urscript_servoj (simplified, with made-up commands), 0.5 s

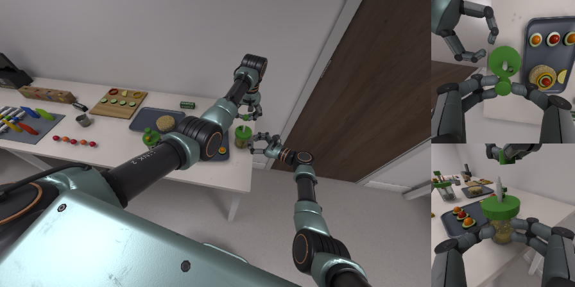R joints 25 -7 58 72 -62 -1, 632 32 75, 39 89 -24, 92 -40 0, 22, tips 0 -20 129, 12 19 130, -12 19 130. L joints 61 -15 42 -6 -103 -63, 668 82 164, 1 -3 -100, -26 97 -3, 17, tips 0 19 129, 12 -15 131, -12 -15 131. Torso joints 731. Base. Head 20 53. Camera 125 25 684, 56 21 -80, 34 -94 0
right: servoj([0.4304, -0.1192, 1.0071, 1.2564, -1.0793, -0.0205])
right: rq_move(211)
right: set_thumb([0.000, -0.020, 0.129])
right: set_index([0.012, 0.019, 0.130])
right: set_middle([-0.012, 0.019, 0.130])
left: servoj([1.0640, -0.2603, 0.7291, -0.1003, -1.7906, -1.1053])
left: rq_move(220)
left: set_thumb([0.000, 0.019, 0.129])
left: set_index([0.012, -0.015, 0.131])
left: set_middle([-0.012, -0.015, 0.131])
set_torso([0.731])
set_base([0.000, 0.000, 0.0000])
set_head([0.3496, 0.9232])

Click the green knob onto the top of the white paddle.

right: rq_move(212)
left: rq_move(250)
left: set_thumb([0.000, 0.014, 0.127])
left: set_index([0.012, -0.011, 0.128])
left: set_middle([-0.012, -0.009, 0.127])
set_base([0.000, 0.000, -0.0003])
set_head([0.3508, 0.9231])
